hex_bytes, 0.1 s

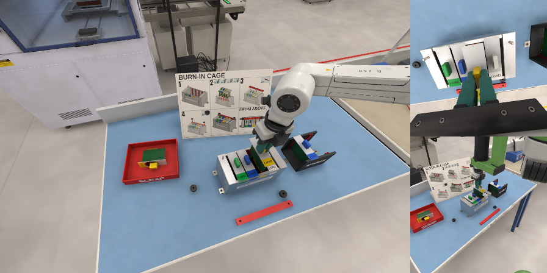R 193 455 284, 0 100 0, 96 0 30, 11. Base. Camera 649, 0 81 59, 100 0 0

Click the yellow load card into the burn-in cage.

80380287E800800800FFC800800800
